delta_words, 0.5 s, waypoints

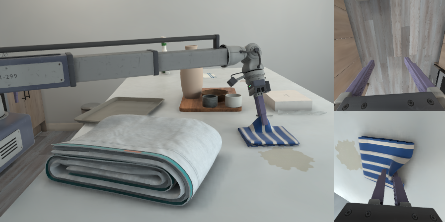R 311 338 999, 13 91 -38, 1 38 92, 16. L -825 358 1552, 0 100 0, -100 0 4, 80. Camera 377, -1 28 96, 100 4 0

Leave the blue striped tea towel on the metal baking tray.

R left 25 up 20 away 15 tipnear 11 ccw 2 close 16 L right 2
